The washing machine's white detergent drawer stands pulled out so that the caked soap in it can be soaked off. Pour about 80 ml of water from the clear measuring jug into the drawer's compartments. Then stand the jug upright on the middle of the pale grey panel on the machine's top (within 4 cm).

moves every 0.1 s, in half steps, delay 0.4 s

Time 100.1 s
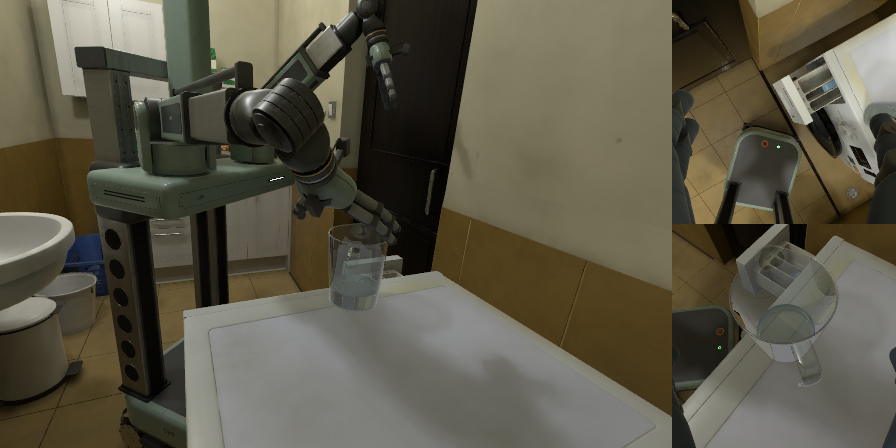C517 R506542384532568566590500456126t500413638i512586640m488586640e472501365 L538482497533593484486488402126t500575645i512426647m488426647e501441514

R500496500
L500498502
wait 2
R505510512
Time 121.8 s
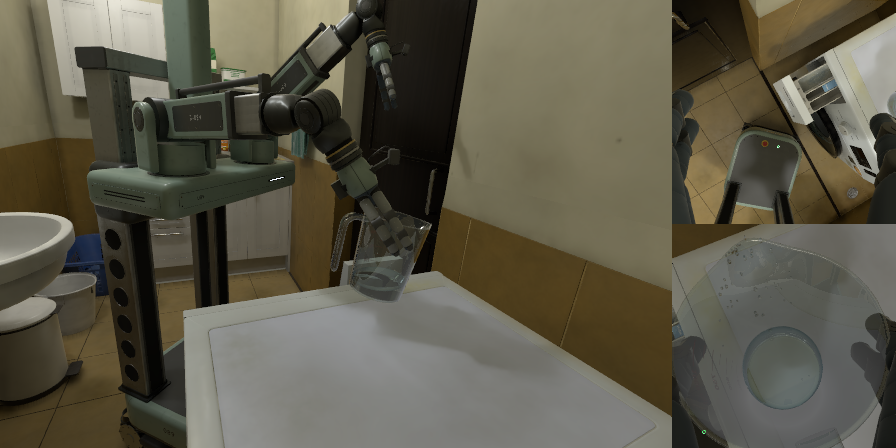C517 R528547384562578497501495400116t500431646i512568648m488559648e472501402 L538482497533593484486488402126t500575645i512426647m488426647e501442514

R503532413503500490500
R503534431501500492500
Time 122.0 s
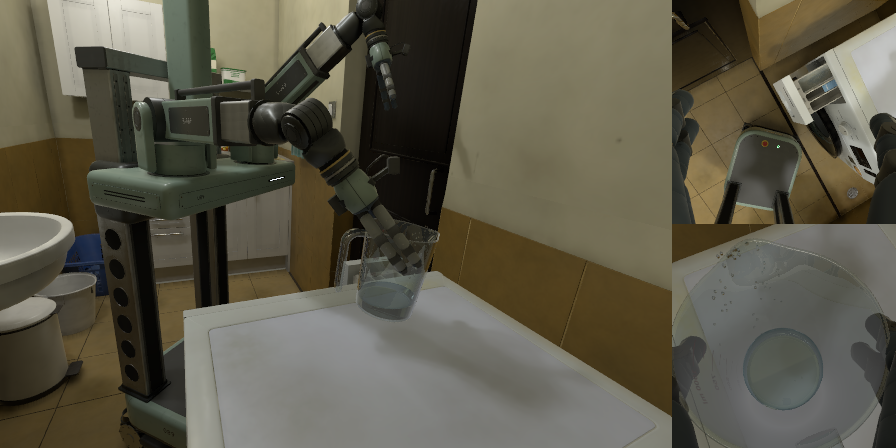C517 R529549372568574498501497400116t500431646i512568648m488559648e470504391 L538482497533593484486488402126t500575645i512426647m488426647e501442514

R502532456
R499528474
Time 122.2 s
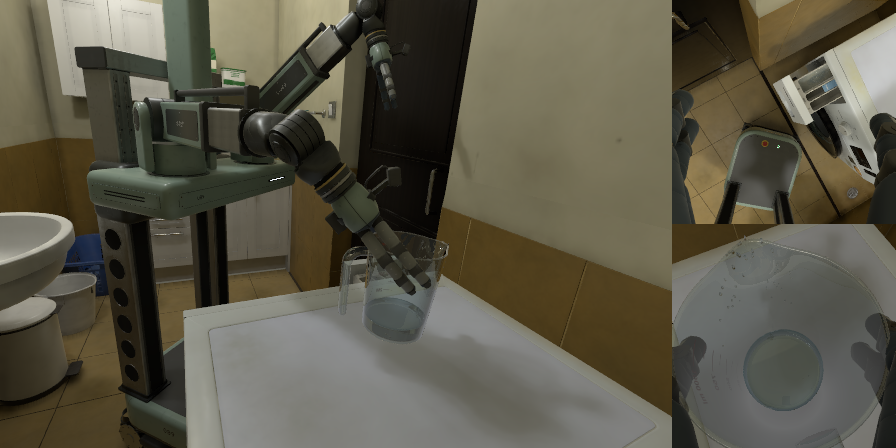C517 R529551364570571499501498400116t500431646i512568648m488559648e470506386 L538482497533593484486488402126t500575645i512426647m488426647e501442514

R499518488
R500508496
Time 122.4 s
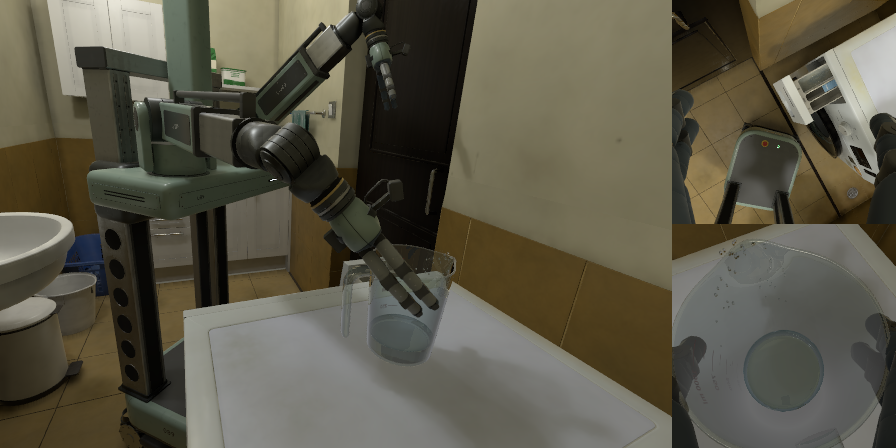C517 R530555355573568500502499400116t500431646i512568648m488559648e470512375 L538482497533593484486488402126t500575645i512426647m488426647e501442514

hold
hold
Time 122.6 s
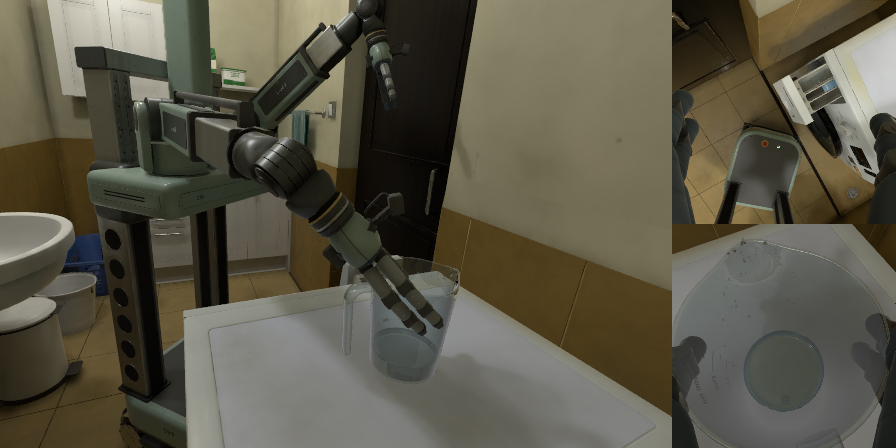C517 R530558352574568500502499400116t500431646i512568648m488559648e470515372 L538482497533593484486488402126t500575645i512426647m488426647e501442514

hold
hold
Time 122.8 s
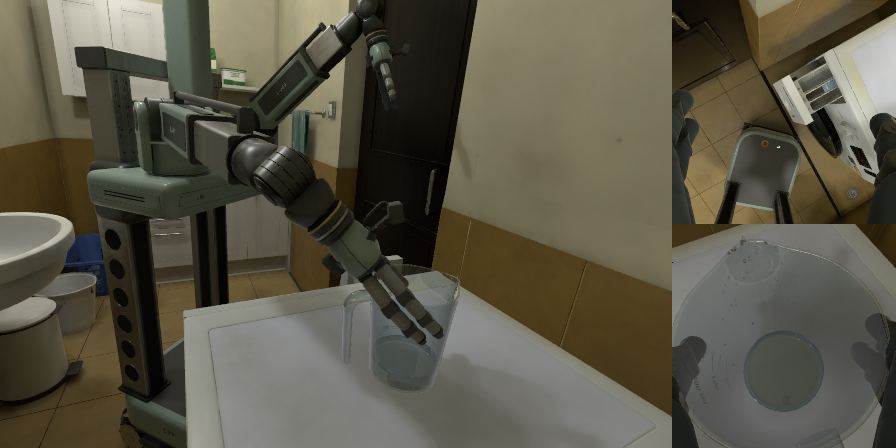C517 R530559352574568500501499400116t500431646i512568648m488559648e470516372 L538482497533593484486488402126t500575645i512426647m488426647e501441514

hold
hold
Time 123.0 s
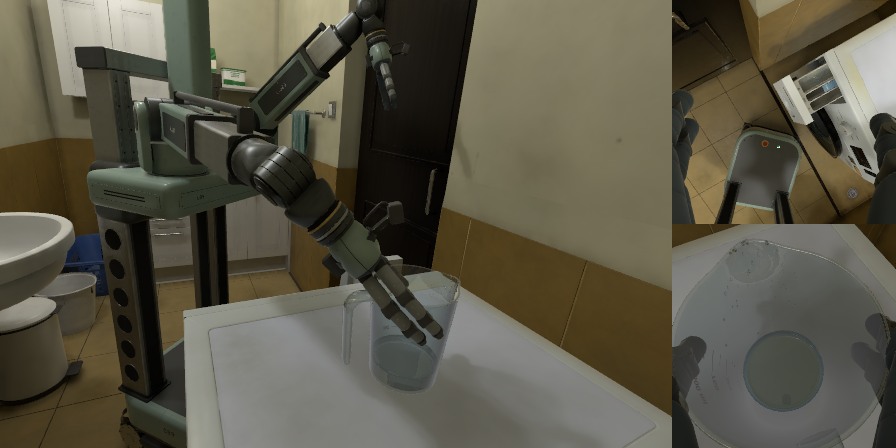C517 R530559352574568500501498400116t500431646i512568648m488559648e470516372 L538482497533593484486488402126t500575645i512426647m488426647e501442514

hold
hold
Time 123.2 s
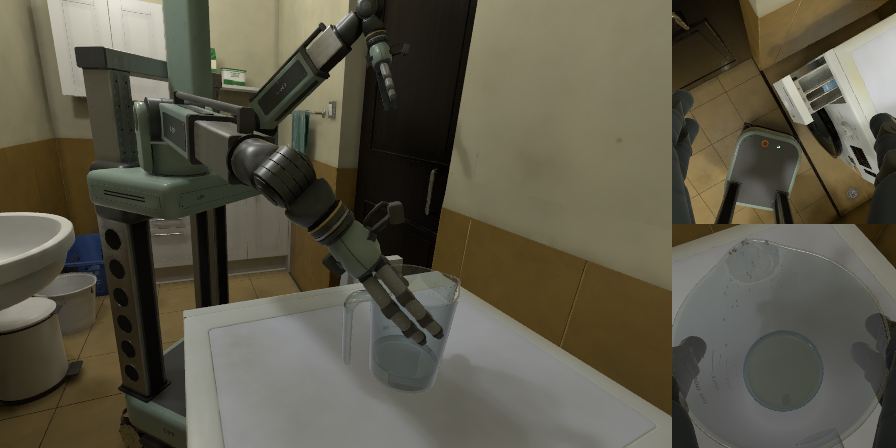C517 R530559352574568500501498400116t500431646i512568648m488559648e470516372 L538482497533593484486488402126t500575645i512426647m488426647e501442514

Rt500517505i500491502m500474501
hold
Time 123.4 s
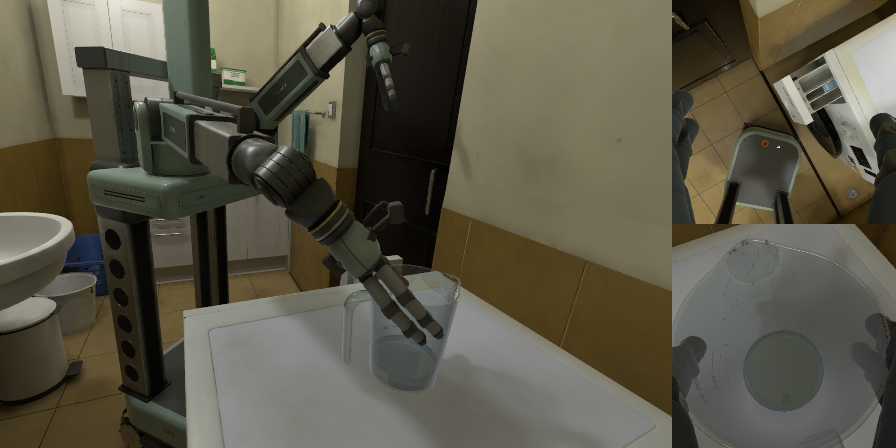C517 R530559352574568500501498400116t500431646i512568648m488559648e470516372 L538482497533593484486488402126t500575645i512426647m488426647e501442514

hold
R500500500t500509503i500496502m500486502
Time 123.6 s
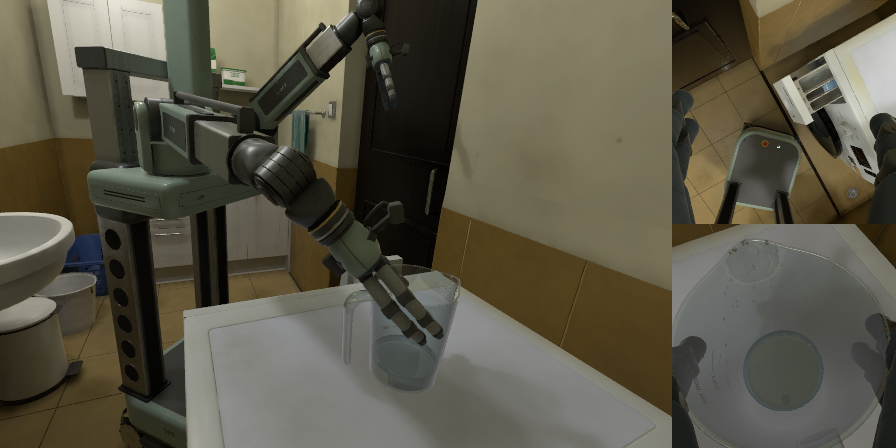C517 R530559352574568500501498400116t500431646i512568648m488559648e470516372 L538482497533593484486488402126t500575645i512426647m488426647e501442514

Rt500501500i500500501m500498500
Rt500498500i500502500m500501500
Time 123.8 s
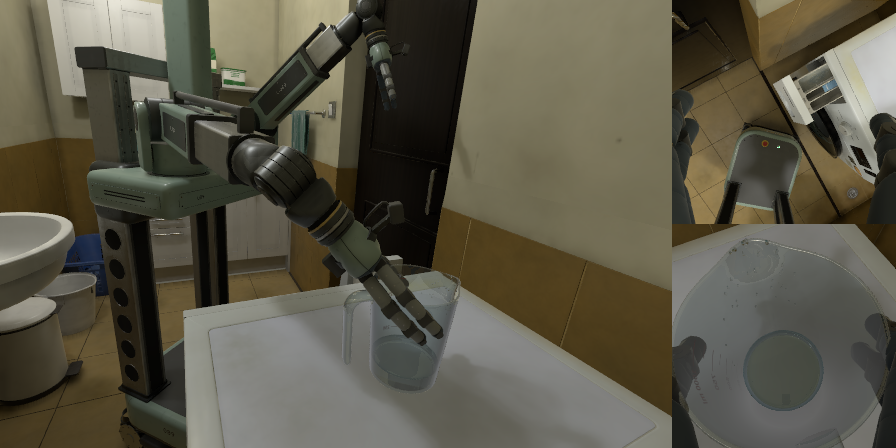C517 R530559352574568500501498400115t500431646i512568648m488559648e470516372 L538482497533593484486488402126t500575645i512426647m488426647e501442514

Rt500496500i500502499m500503500
Rt500495500i500508496m500513499
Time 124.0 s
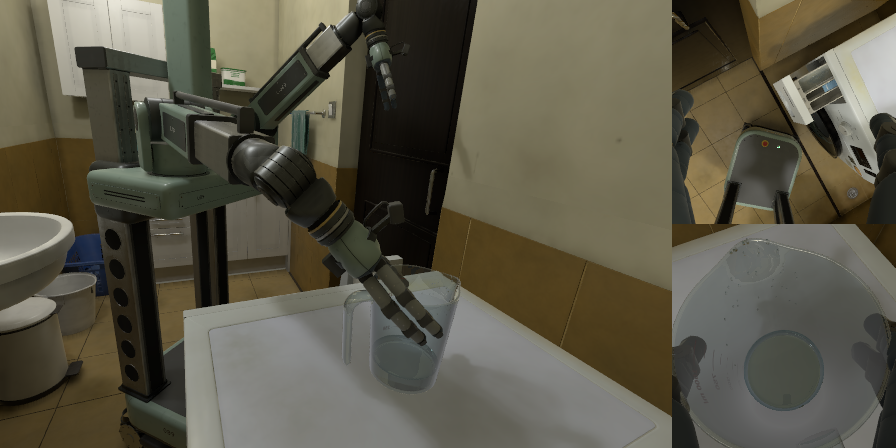C517 R530559352573568500501498400116t500431646i512568648m488560648e470516372 L538482497533593484486488402126t500575645i512426647m488426647e501442514

R500500500500500498500t500485493i500516490m500526491
Rt500483489i500520487
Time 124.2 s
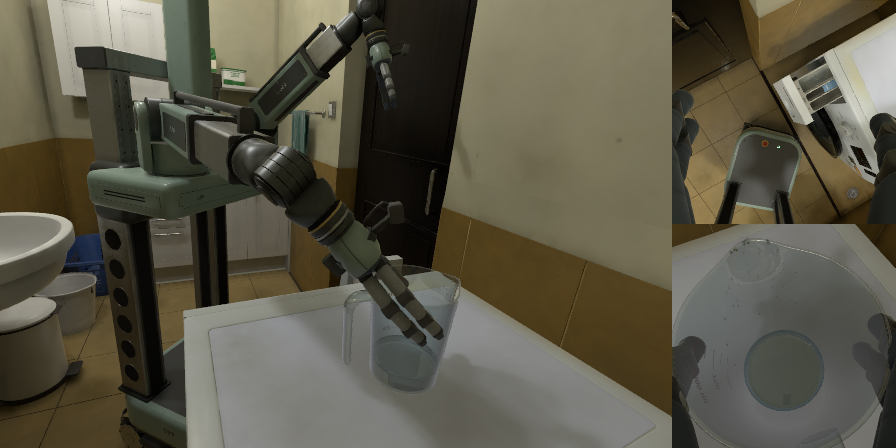C517 R530559352573568500501498400119t500429646i512571648m488561648e470516372 L538482497533593484486488402126t500575645i512426647m488426647e501442514

Rt500485489i500513492m500512493
Rt500496496i500502499
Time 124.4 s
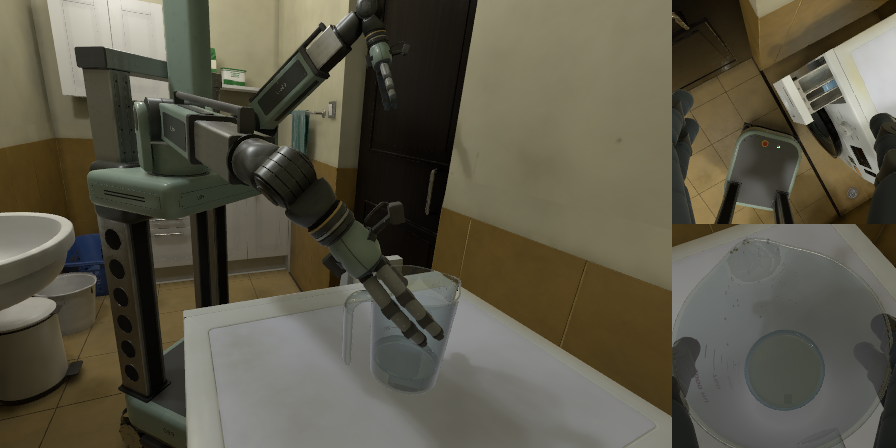C517 R530560352573568500501499400126t500425645i512573646m488566648e470516372 L538482497533593484486488402126t500575645i512426647m488426647e501442514

Rt500502501
Rt500504503i500496503
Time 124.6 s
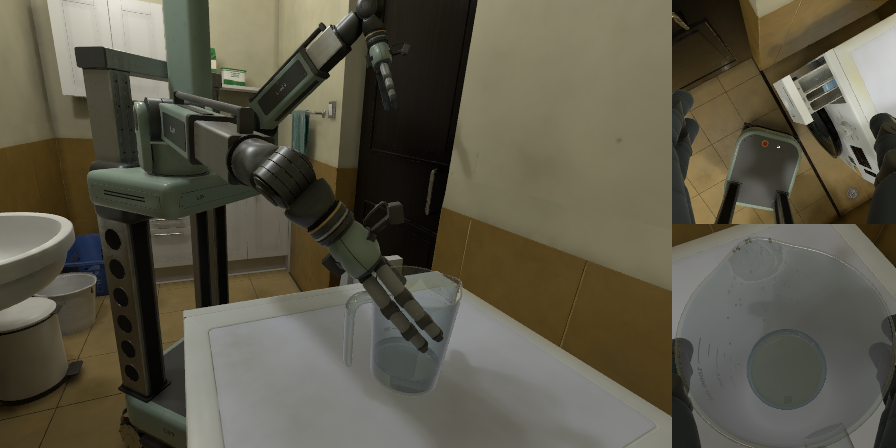C517 R530560352574568500501498400126t500418642i512581642m488579644e470516372 L538482497533593484486488402126t500575645i512426647m488426647e501442514

Rt500503502
hold
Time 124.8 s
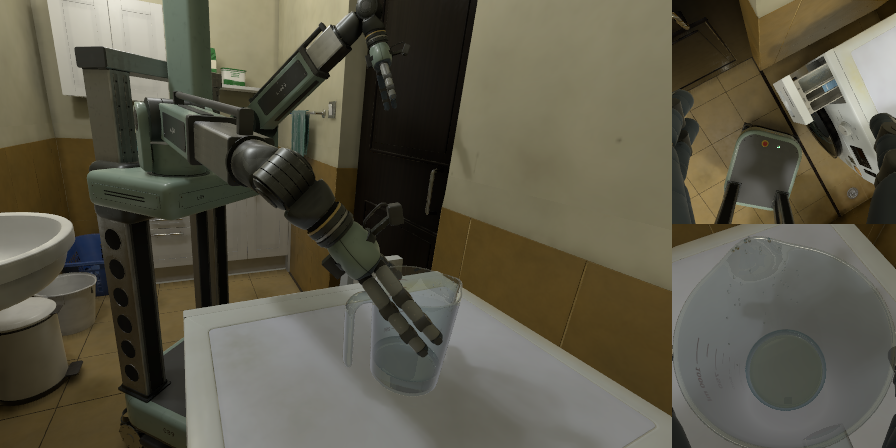C517 R530560352574567500501498400126t500409635i512590636m488586640e470516372 L538482497533593484486488402126t500575645i512426647m488426647e501442514

hold
hold
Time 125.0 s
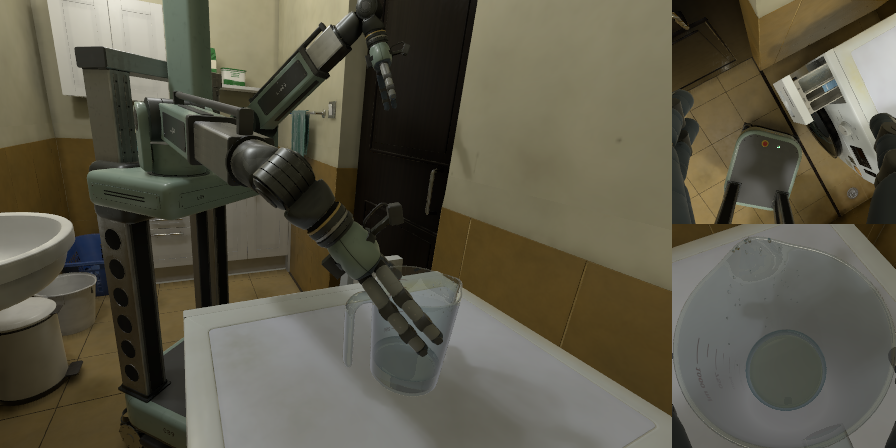C517 R530560352574567500501498400126t500411637i512588638m488586639e470516372 L538482497533593484486488402126t500575645i512426647m488426647e501442514

hold
hold
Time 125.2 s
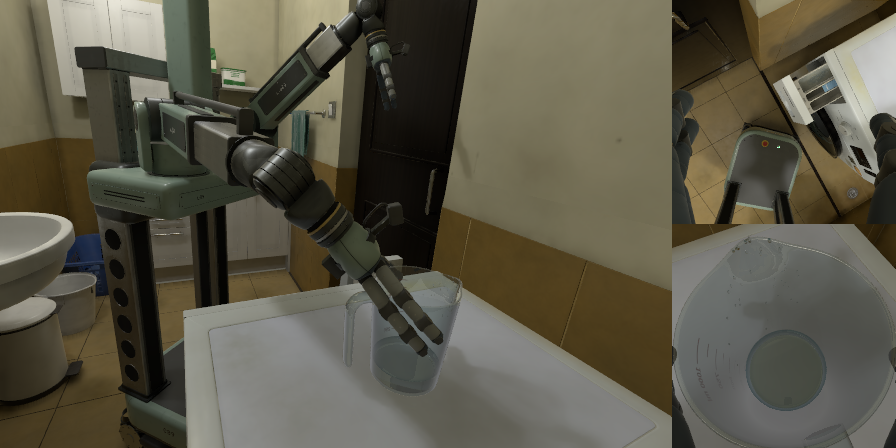C517 R530560352574567500501498400126t500412638i512586639m488586639e470516372 L538482497533593484486488402126t500575645i512426647m488426647e501442514

hold
R496494500
